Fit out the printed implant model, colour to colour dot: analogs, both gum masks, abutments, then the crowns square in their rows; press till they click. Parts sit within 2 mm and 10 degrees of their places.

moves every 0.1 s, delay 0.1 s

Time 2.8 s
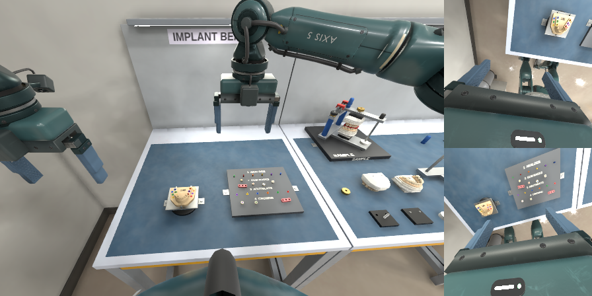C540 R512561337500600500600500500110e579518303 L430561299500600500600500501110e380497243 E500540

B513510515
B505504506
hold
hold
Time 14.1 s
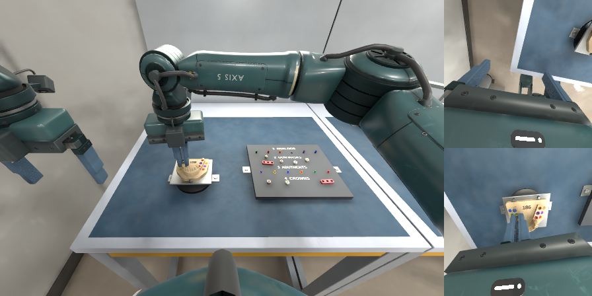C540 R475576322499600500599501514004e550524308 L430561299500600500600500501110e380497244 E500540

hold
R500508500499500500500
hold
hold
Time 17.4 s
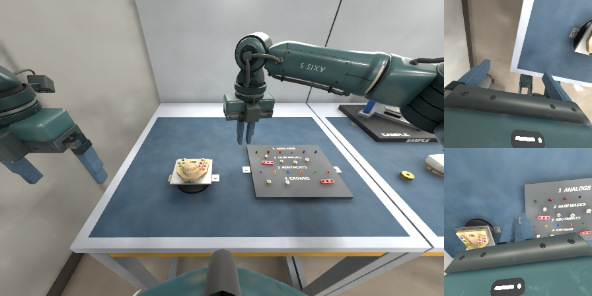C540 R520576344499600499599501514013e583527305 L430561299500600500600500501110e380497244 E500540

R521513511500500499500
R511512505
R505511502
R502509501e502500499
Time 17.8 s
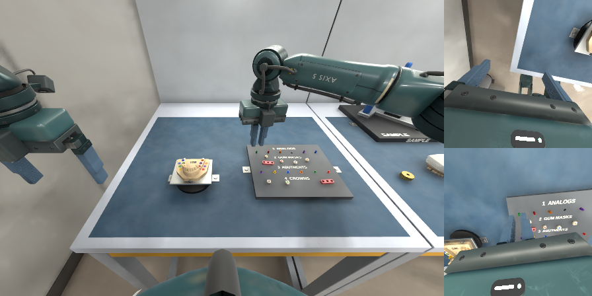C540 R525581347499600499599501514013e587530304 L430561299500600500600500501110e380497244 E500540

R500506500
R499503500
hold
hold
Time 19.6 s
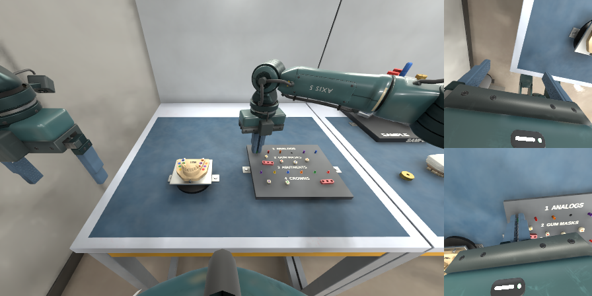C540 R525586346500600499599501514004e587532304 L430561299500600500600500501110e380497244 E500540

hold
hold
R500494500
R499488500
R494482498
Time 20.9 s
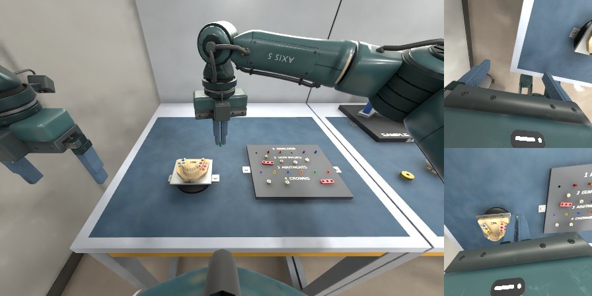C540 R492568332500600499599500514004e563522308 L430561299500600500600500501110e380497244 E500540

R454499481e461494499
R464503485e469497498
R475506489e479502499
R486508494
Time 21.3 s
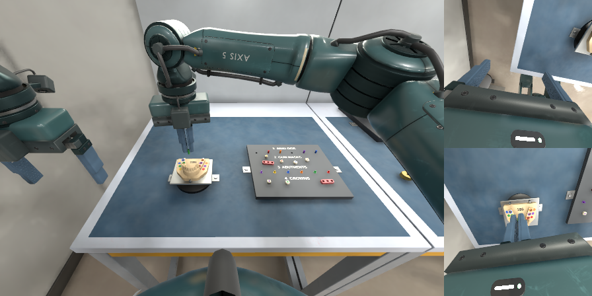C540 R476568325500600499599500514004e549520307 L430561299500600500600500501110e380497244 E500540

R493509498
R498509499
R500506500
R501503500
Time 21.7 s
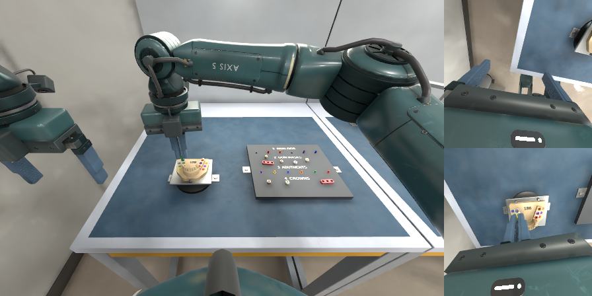C540 R474572325500600499599500514004e548522308 L430561299500600500600500501110e380497244 E500540

hold
hold
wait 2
R500502501500500499500
R500505501500500498500
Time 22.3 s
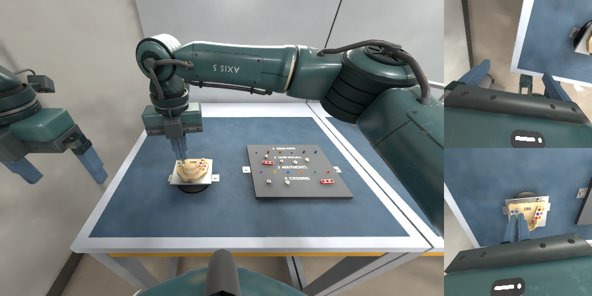C540 R474573325501600499599500514004e548522308 L430561299500600500600500501110e380497244 E500540

R500507501
R500506500
R500504499
hold
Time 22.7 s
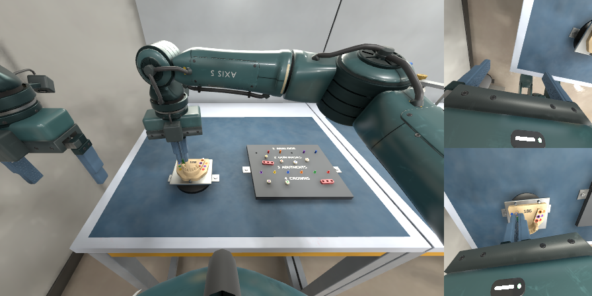C540 R474575325501600499599499514004e547523308 L430561299500600500600500501110e380497244 E500540

R500500500
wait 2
R500502500
R500505500
R500508500
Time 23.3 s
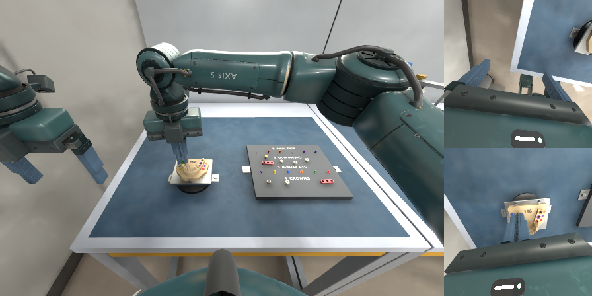C540 R474576325501600499599499515004e547524308 L430561299500600500600500501110e380497244 E500540

R500509500
hold
R500508500
hold
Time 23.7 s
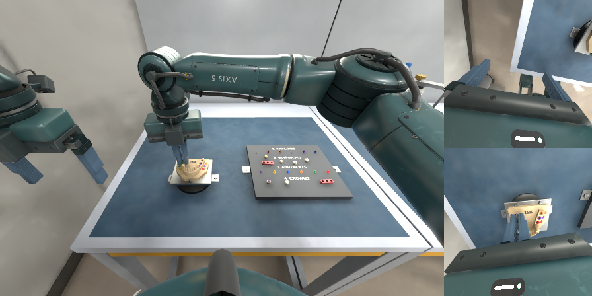C540 R474576325501600500599499514004e547524309 L430561299500600500600500501110e380497244 E500540

hold
R500503500
R500499500
R500498500
hold
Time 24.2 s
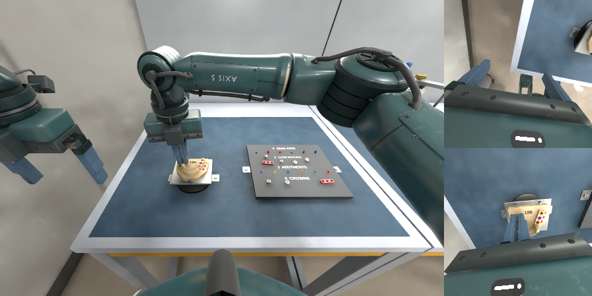C540 R474576325501600500599499515004e547524308 L430561299500600500600500501110e380497244 E500540

hold
R500500500500500500500
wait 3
R500500500500500500510
R500500500500500500509
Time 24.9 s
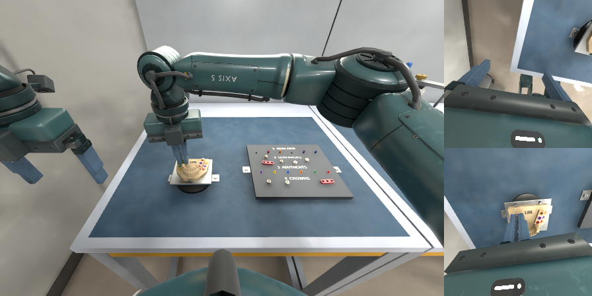C540 R474576325501600500599499515004e547524308 L430561299500600500600500501110e380497244 E500540

hold
hold
hold
hold
R500494500
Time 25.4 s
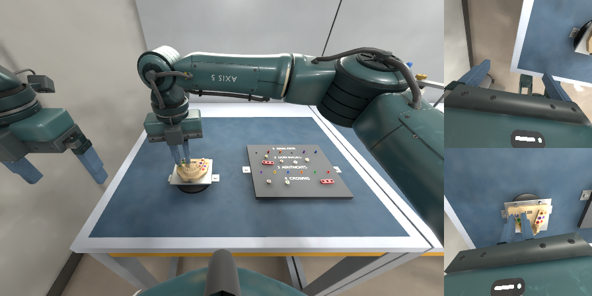C540 R474576325501600500599499515013e547524308 L430561299500600500600500501110e380497244 E500540

R501487500499500500500
R506482501
R515483503
R530488507
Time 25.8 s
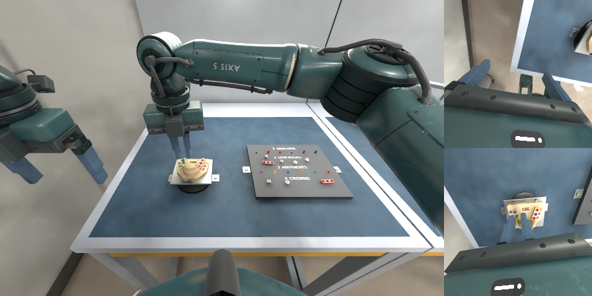C540 R479569326501600499599499515013e550521308 L430561299500600500600500501110e380497244 E500540

R543493510
R550498511
R551501511
R550504511
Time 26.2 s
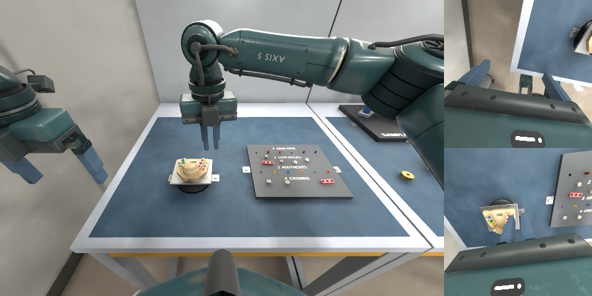C540 R500568331501600499599500515013e568522307 L430561299500600500600500501110e380497244 E500540

R550505512
R550506511500500500500
R551507511
R550506511e537505485
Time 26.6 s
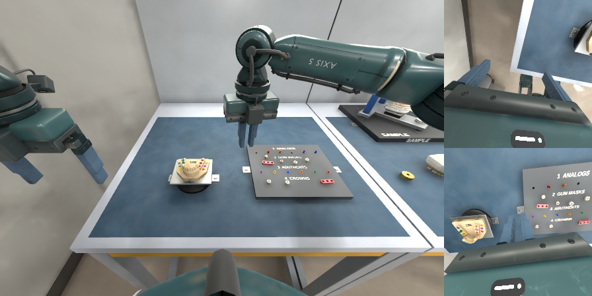C540 R520571335500600499599500515013e587525303 L430561299500600500600500501110e380497244 E500540

R550506511e535504483
R550506511500500500500e532507483
R550507512e530508482
R550506512500500500500e527507482
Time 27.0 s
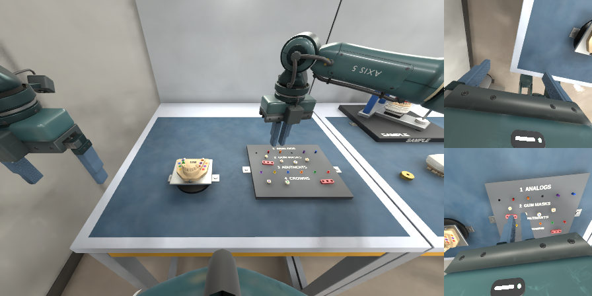C540 R542573340500600500599500515013e601528295 L430561299500600500600500501110e380497244 E500540

R549506511e524506482
R549507510500500500500
R546508510
R536509508
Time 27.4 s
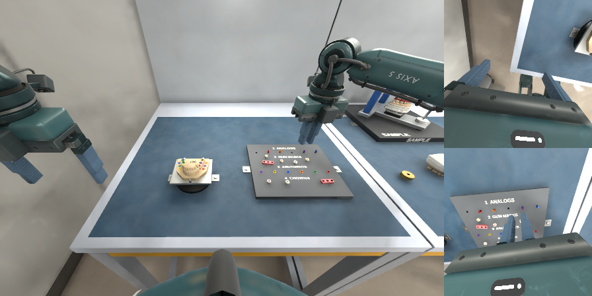C540 R565577346499600499599501515013e611531288 L430561299500600500600500501110e380497244 E500540

R524510506
R512510503
R505510501
R501508500500500500500
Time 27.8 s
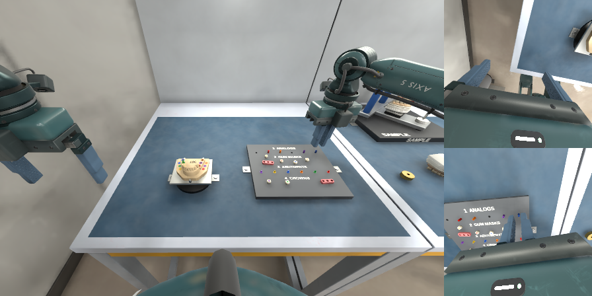C540 R570581347499600499599501515013e613533286 L430561299500600500600500501110e380497244 E500540

R500506500
hold
hold
hold
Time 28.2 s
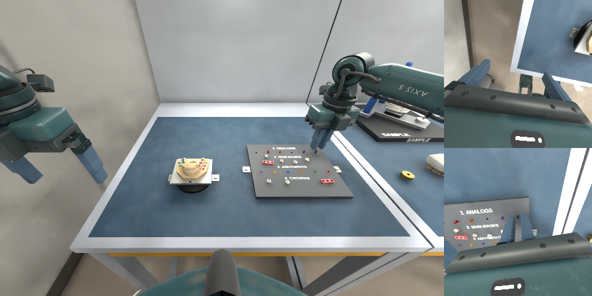C540 R570582347499600499599501515013e613534286 L430561299500600500600500501110e380497244 E500540

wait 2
R499503500
R499505501
R499506501
R500506500
R500505500
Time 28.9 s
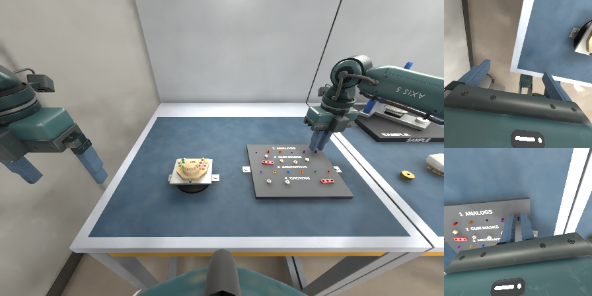C540 R569584347499600499599501515013e613535286 L430561299500600500600500501110e380497244 E500540

R500503500
hold
hold
R500500500500500500487
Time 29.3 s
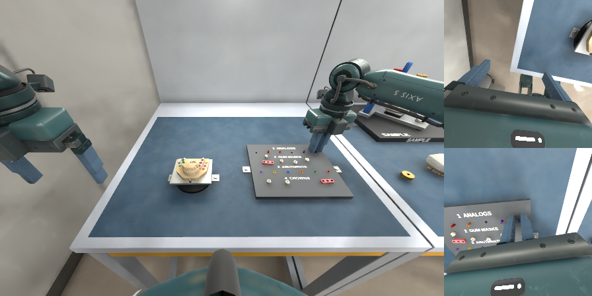C540 R569585347499600499599501515013e613535286 L430561299500600500600500501110e380497244 E500540

hold
hold
hold
hold
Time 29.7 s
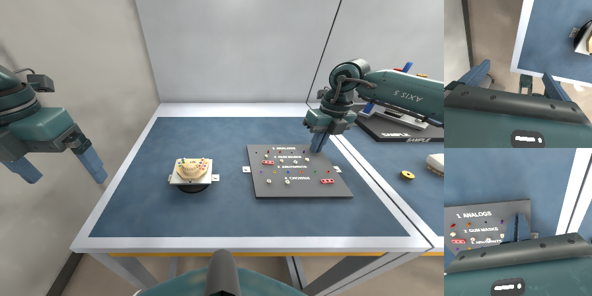C540 R569585347499600499599501515004e613535286 L430561299500600500600500501110e380497244 E500540

hold
R500495500
R499489499
R494483499
R486481498
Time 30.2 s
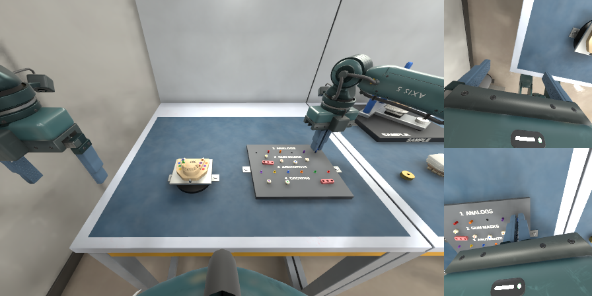C540 R568581347499600500599501515004e613534286 L430561299500600500600500501110e380497244 E500540

R471484495
R457488492e483489514
R450490490
R449491490
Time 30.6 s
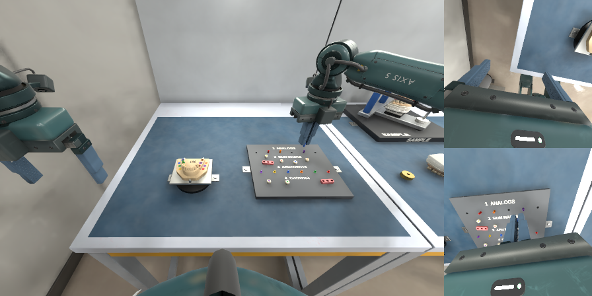C540 R552575344500600500599500515004e606529292 L430561299500600500600500501110e380497244 E500540

R450493490
R450493490
R450492490
R450492491
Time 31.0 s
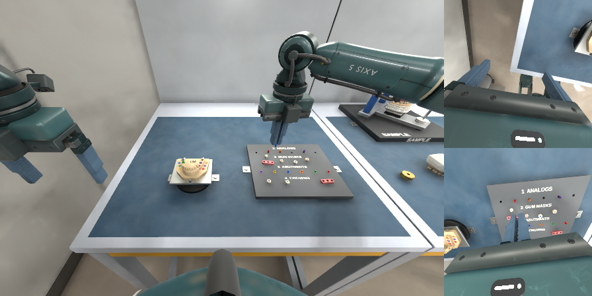C540 R530572339500600499599500515004e594527300 L430561299500600500600500501110e380497244 E500540

R450493491e464490515
R450493490e464489512
R450492490
R450493491
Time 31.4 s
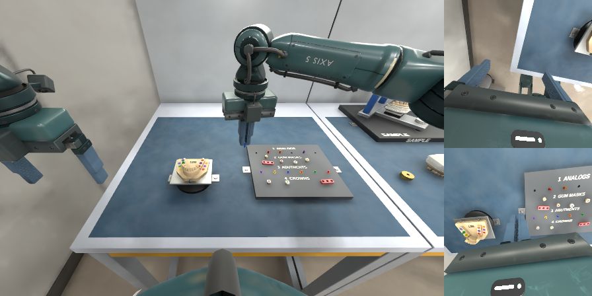C540 R508569335500600499599500515004e577523306 L430561299500600500600500501110e380497244 E500540

R450495491
R450497490
R450499490
R453501491
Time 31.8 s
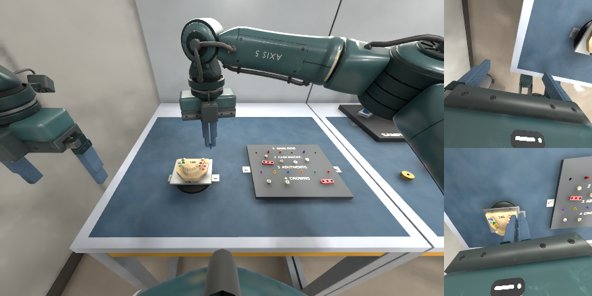C540 R486567330500600499599500515004e557521308 L430561299500600500600500501110e380497244 E500540

R464503493
R475505495
R486508498
R494510499
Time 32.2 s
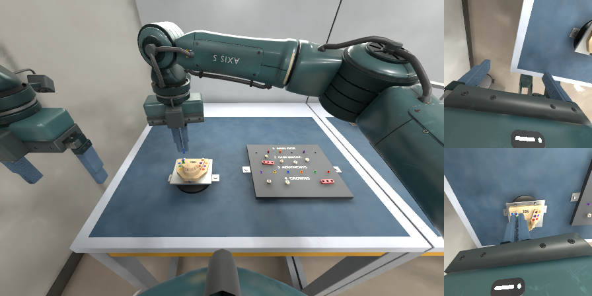C540 R474569328500600499599500515004e546522308 L430561299500600500600500501110e380497244 E500540

R498509500
R500506500
hold
hold
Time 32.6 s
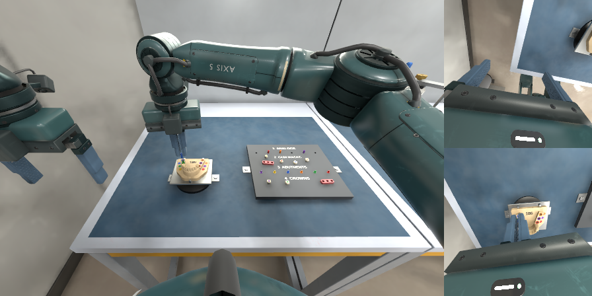C540 R474572328500600499599501515004e546524308 L430561299500600500600500501110e380497244 E500540

R500500500
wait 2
R500503500
R500505501
R500506501
R500506500
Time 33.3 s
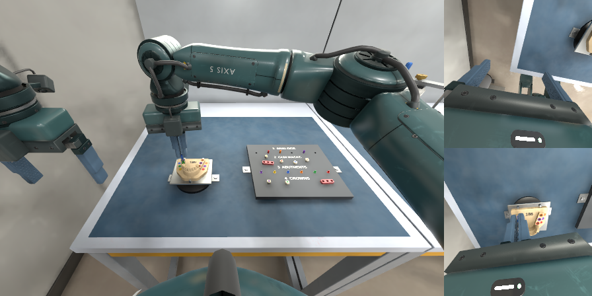C540 R473574328499600499599501515004e546524308 L430561299500600500600500501110e380497244 E500540

hold
R500502500
hold
hold
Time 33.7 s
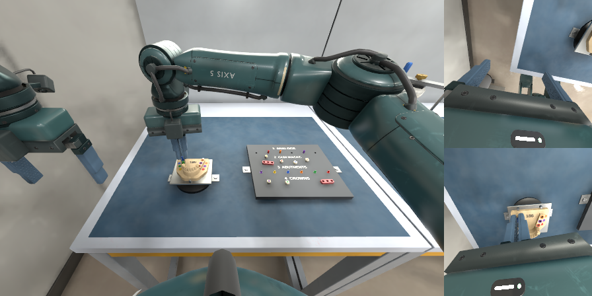C540 R473575328499600499599501515004e546525308 L430561299500600500600500501110e380497244 E500540

hold
R500502500
R500505500
R500508500
R500509500
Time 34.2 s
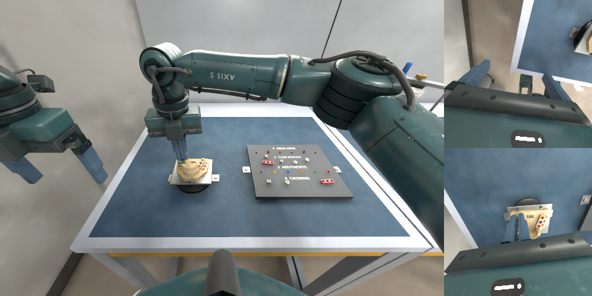C540 R473576328499600499599501515004e546526309 L430561299500600500600500501110e380497244 E500540

hold
R500509500
R500508500
hold
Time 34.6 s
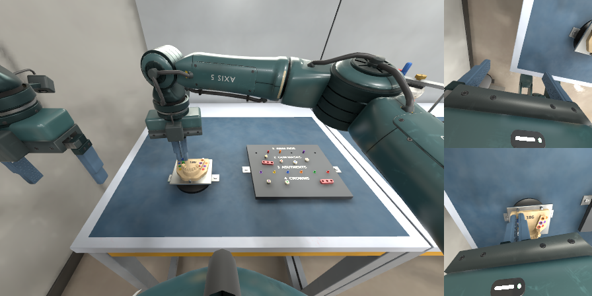C540 R473576328499600499599501515004e546526309 L430561299500600500600500501110e380497244 E500540

R500507500
R500503500
R500499500
R500498500
hold
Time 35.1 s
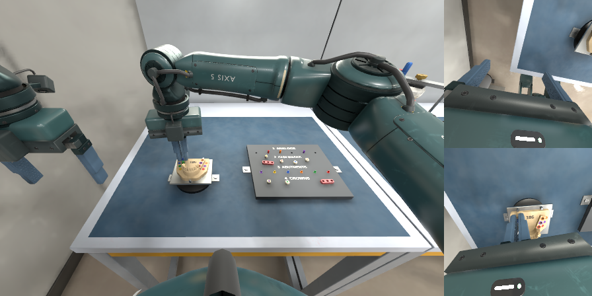C540 R474576328500600499599501515004e546526308 L430561299500600500600500501110e380497244 E500540

hold
R500500500
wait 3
R500500500500500500510
R500500500500500500509
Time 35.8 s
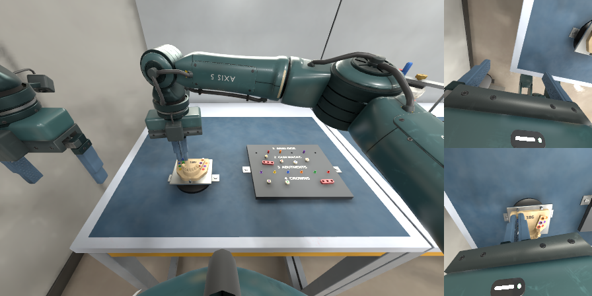C540 R474576328499600499599501515009e546526309 L430561299500600500600500501110e380497244 E500540

hold
hold
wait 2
R500494500
R501487500
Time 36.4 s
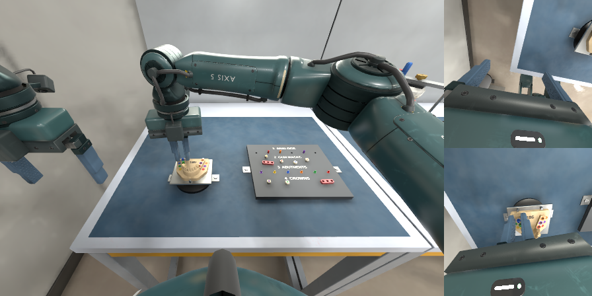C540 R474575328499600499599501515013e546525308 L430561299500600500600500501110e380497244 E500540

R506483502
R514482505500502500500
R529487509500503500500
R543493513500505500500
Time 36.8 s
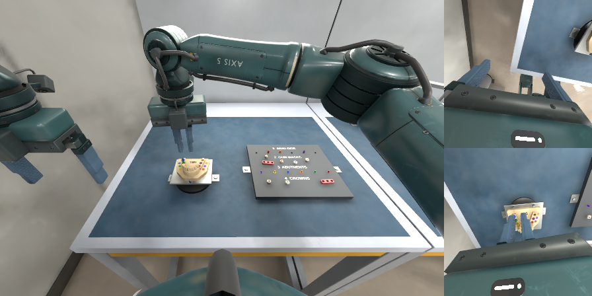C540 R480568330499600499599501513013e552522308 L430561299500600500600500501110e380497244 E500540

R550499515499506500500
R550502515499506500500
R549506515500506500500
R549509515500507499500
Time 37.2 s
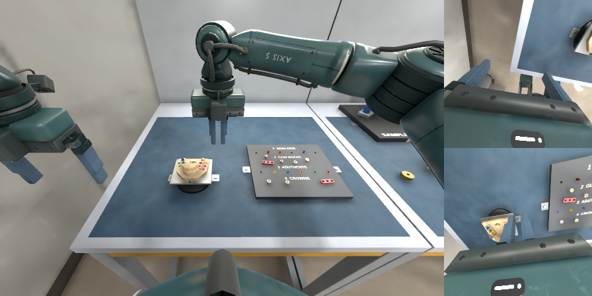C540 R504570337499600499600501502013e571524307 L430561299500600500600500501110e380497244 E500540

R549510515500507499500
R549511515500507500500
R547512514500506500500
R544512513501506499500
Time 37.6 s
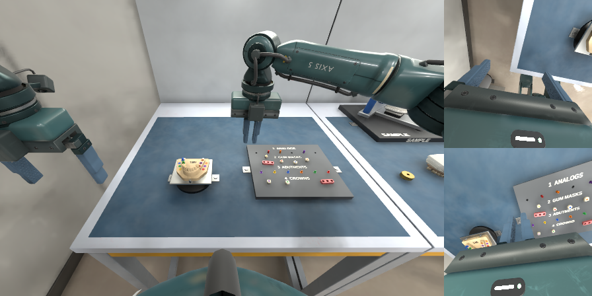C540 R523574343499600499600501493013e587528304 L430561299500600500600500501110e380497244 E500540

R533512510501505499500e520502491
R523512507500504500500e513503494
R512511504
R505511502500501500500
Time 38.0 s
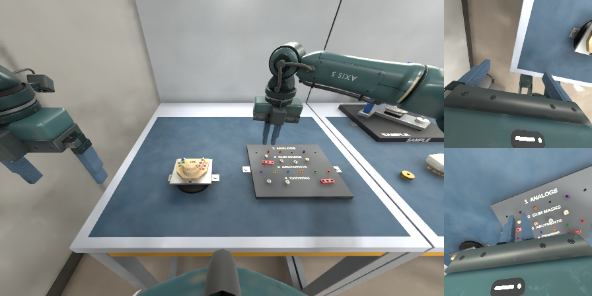C540 R534579347499600500599501487013e593530301 L430561299500600500600500501110e380497244 E500540

R501509500
R500506500
hold
hold
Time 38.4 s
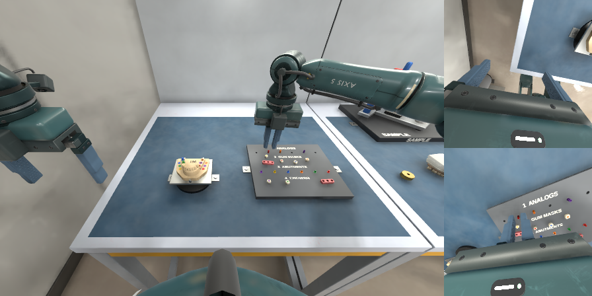C540 R534582347499600500599501487013e594531301 L430561299500600500600500501110e380497244 E500540

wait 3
R499503500
R499507500
R500508499
R500507499
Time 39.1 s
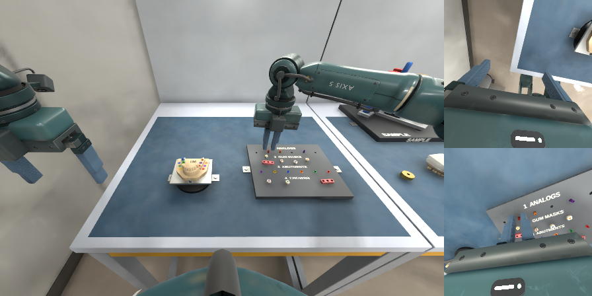C540 R534584347499600500599501487013e594532301 L430561299500600500600500501110e380497244 E500540

R500505500
R500503500
R500501500
R500501500500500500487
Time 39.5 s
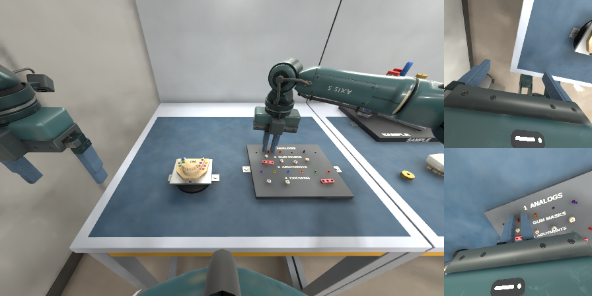C540 R534585347499600500599501487013e594533301 L430561299500600500600500501110e380497244 E500540

hold
R500500500
hold
hold
